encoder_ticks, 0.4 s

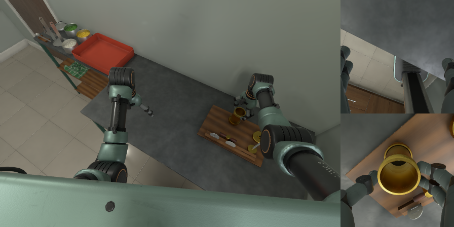R joints 40 9 38 7 -78 144, 595 -327 114, 0 0 -100, -87 -49 0, 50, tips 0 -33 144, 12 35 146, -12 35 146. L joints 14 -8 98 -8 -112 89, 478 196 218, 0 0 -100, 0 -100 0, 126, tips 0 75 145, 12 -74 147, -12 -74 147. Torso joints 877. Base. Camera 117 7 862, 50 4 -86, 8 -100 0
2498,2148,2484,2127,1159,3684,50,0,-33,144,12,35,146,-12,35,146,2202,1957,3163,1953,779,3059,126,0,75,145,12,-74,147,-12,-74,147,877,0,0,2048

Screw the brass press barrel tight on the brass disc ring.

2504,2148,2450,2129,1184,3900,35,0,-1,133,12,8,139,-12,8,139,2205,1956,3160,1952,779,3059,126,0,75,145,12,-74,147,-12,-74,147,876,0,0,2048
